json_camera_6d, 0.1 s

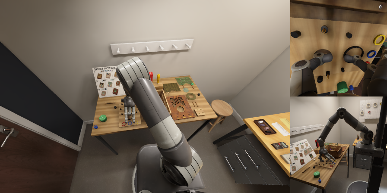R -144 136 930, -10 77 63, 17 63 -75, 31, tips 0 -29 158, 30 126 155, 0 25 161, -30 126 156. Base. Head -5 50. Camera 823, 0 -64 -77
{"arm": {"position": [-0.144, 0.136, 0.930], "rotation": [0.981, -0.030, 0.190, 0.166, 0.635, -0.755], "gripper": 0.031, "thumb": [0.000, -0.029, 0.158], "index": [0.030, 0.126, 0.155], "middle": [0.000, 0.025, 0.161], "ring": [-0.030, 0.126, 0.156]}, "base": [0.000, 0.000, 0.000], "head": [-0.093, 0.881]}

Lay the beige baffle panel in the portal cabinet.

{"arm": {"position": [-0.144, 0.129, 0.922], "rotation": [0.981, -0.030, 0.189, 0.165, 0.633, -0.756], "gripper": 0.017, "thumb": [0.000, -0.016, 0.152], "index": [0.030, 0.126, 0.156], "middle": [0.000, 0.004, 0.150], "ring": [-0.030, 0.126, 0.156]}, "base": [0.000, 0.000, 0.000], "head": [-0.094, 0.881]}
